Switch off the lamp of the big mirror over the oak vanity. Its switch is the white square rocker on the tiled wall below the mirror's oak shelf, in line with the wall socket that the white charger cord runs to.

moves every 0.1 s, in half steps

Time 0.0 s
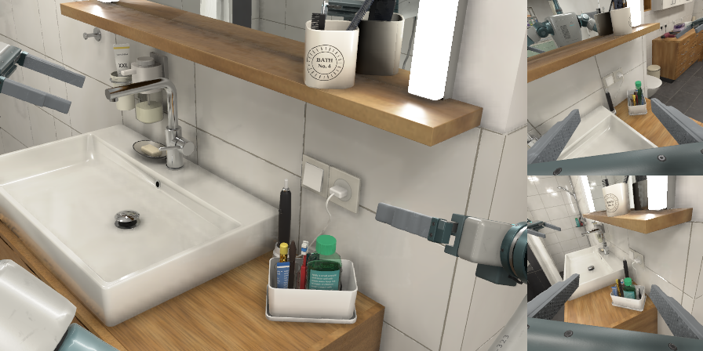C526 R554602431462529588590531529128e520623328 L409593533592539508506504400128e276595490

R500498498 L500498498
L505510495
L513530493500498498492
L528556488497494496500
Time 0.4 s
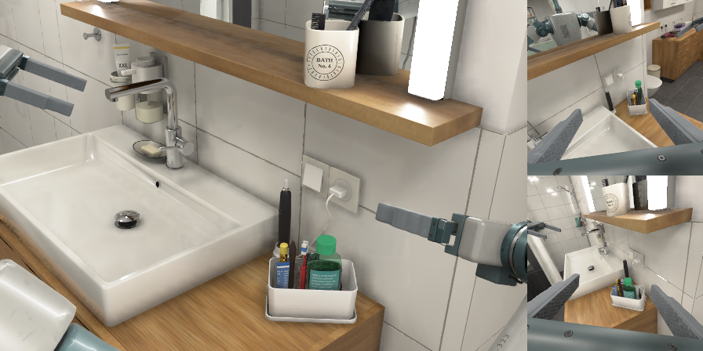C526 R554602431462529588590531529128e520623329 L410595533592539508507504400120e276595490

L542576486495492495485
L554588483495490495500
L562590484495490495487
L566584485495490495500
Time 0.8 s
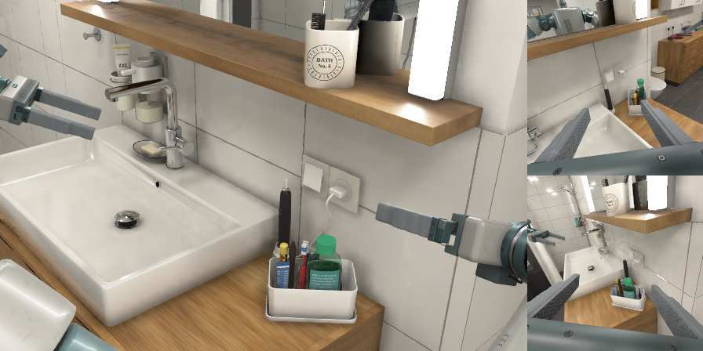C526 R554602431462530588590531529128e520623329 L419610531593536512512501401092e278596491

L567578487495490495484
L573572488493488495500e558554527
R497498496 L584572490493488495481
L598570491491486498500
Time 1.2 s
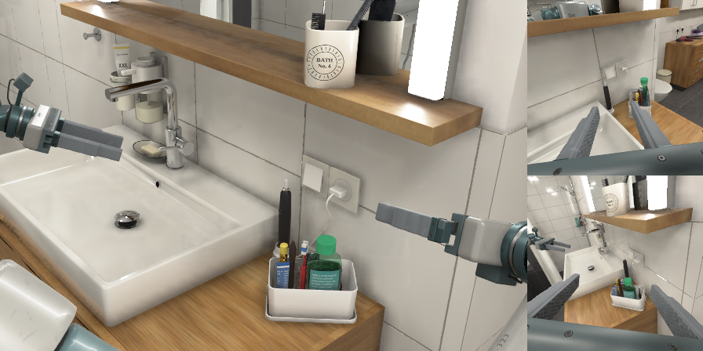C526 R554602431462530588590531529128e520623329 L429620530593534516518497402057e285603495

L613568494489486498480
L626564496490484502500
L632558499489484504481
L637550502489484508500
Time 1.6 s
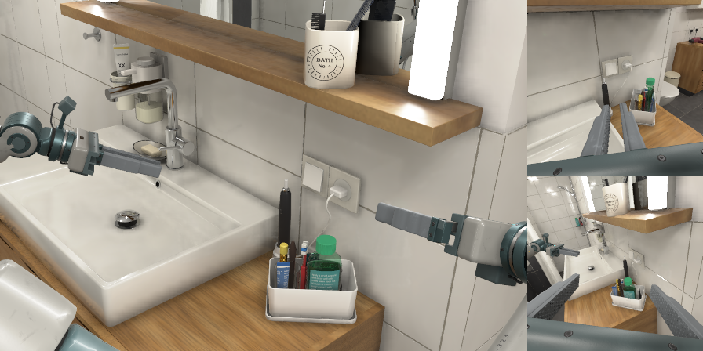C526 R554602431462530588590531529128e520623328 L450633530591536522527491404018e307628492

L640542505490484510482
L640536509490484512500
L641532511491484514500e687546500
L640528515491484516500
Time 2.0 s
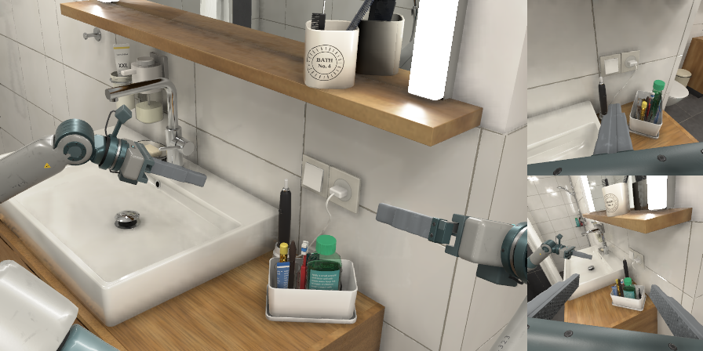C526 R554602431462529588590531529128e520623328 L473639532586543527535488407000e336642491

L640524519493484518500
L640522526493486518500
L638520530493488518500
L635518535495488517500
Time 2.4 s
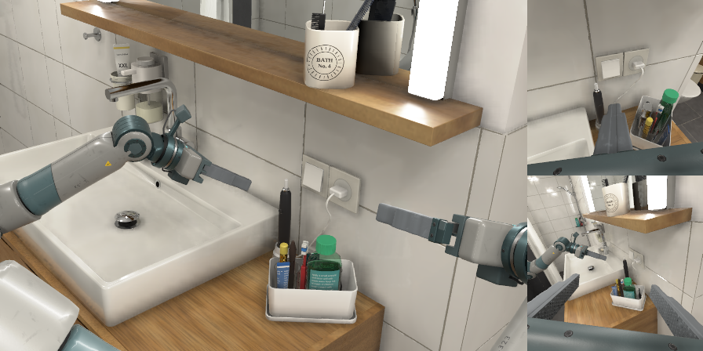C526 R554602431462529588590531529128e520623328 L495643536579552531543488411000e364642492

L632520539495490515500
L622520541498492511500
L608520542
L585520538
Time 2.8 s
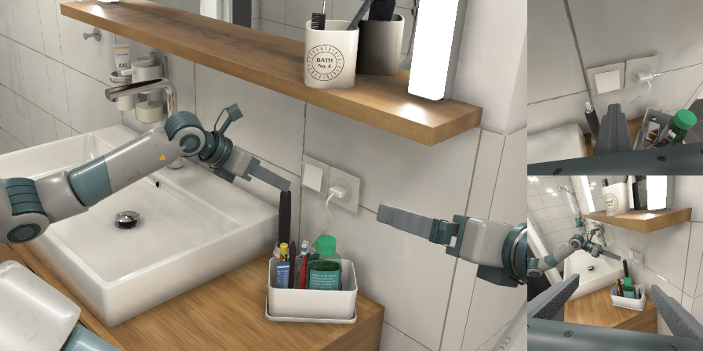C526 R554602431462529588590531529128e520623328 L515646542575557534547489413000e387635492

L560516535
L536512526
hold
hold
